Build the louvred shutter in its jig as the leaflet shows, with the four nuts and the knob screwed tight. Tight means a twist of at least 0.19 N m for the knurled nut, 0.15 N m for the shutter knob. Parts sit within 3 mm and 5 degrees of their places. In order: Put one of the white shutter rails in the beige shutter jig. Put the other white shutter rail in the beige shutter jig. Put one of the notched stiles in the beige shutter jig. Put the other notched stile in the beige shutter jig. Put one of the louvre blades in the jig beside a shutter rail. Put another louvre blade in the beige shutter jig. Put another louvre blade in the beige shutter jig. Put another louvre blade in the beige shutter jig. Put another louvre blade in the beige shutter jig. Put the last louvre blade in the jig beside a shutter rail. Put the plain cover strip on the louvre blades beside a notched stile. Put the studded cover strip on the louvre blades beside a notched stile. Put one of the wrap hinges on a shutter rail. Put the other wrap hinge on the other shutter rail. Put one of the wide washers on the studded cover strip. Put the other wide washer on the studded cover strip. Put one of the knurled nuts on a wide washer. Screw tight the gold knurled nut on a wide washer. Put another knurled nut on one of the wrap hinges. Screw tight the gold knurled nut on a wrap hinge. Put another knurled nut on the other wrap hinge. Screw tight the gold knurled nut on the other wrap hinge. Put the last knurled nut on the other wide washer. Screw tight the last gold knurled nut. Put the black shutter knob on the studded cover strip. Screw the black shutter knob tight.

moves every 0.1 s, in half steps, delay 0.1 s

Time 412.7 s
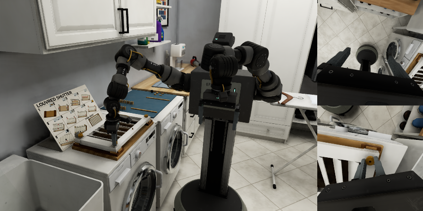C521 R443653501500600500502500400023e456546552 L555591430500600500408500539110e598534480

hold
R500502500500548500500
R500502500500596500500
R500502500500622500500
R500502500500624500500e482526514
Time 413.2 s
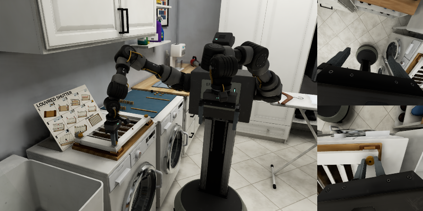C521 R443653501500600500472500404023e455547552 L555591430500600500408500539110e598534480

R500502500500622500500
R500502500500624500500
R500502500500624500500
R500502500500626500500
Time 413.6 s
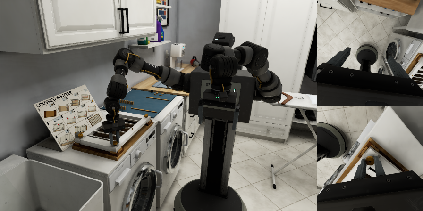C521 R443653501500600500409500460023e452551555 L555591430500600500408500539110e598534481

R500502500500624500500e485524510
R500502500500624500500
R500502500500622500500
R500502500500622500500
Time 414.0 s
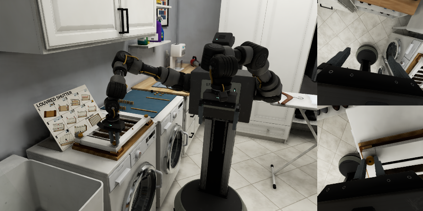C521 R443653501500600500411500545023e449555557 L555590430500600500408500539110e598534480

R500502500500624500500
R500502500500622500500
R500502500500624500500
R500502500500622500500
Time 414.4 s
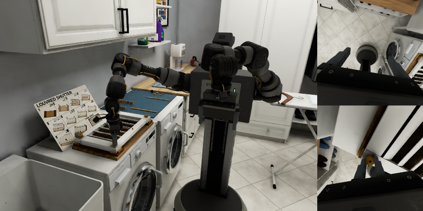C521 R443653501500600500476500597023e448558558 L555591430500600500408500539110e598534480

R500502500500624500500e502498498
R500502500500624500500
R500502500500624500500
R500502500500622500500e500498498
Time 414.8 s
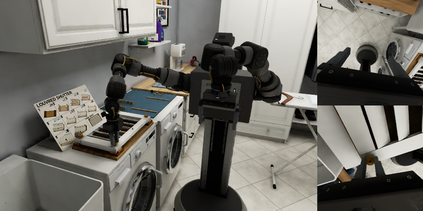C521 R443653501500600500559500581023e448559558 L555591430500600500408500539110e598534481

R500502500500624500500
R500502500500624500500e502496496
R500502500500624500500
R500502500500622500500
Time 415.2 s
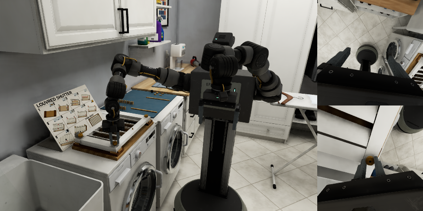C521 R443653501500600500600500506023e448559558 L555591430500600500408500539110e598534480

R500502500500624500500
R500502500500616500500e500500500
R500502500500574500500
R500502500500530500500
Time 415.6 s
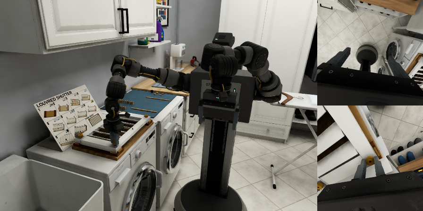C521 R443653501500600500571500430023e447560558 L555591430500600500408500539110e598534481

hold
hold
R500502500500450500514
R500500500500400500508
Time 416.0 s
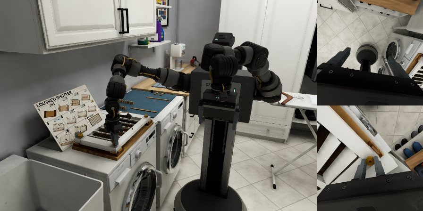C521 R443653501500600500561500421023e447560558 L555591430500600500408500539110e598534481

R500500500500374500500
R500498498500372500500
R500498500500374500500
R500498500500374500500
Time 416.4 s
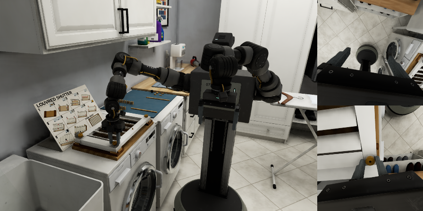C521 R443653501500600500599500486031e449556557 L555591430500600500408500539110e598534481

R502500500500372500500
R502500500500372500500
R500500500500372500500
R500498500500372500500
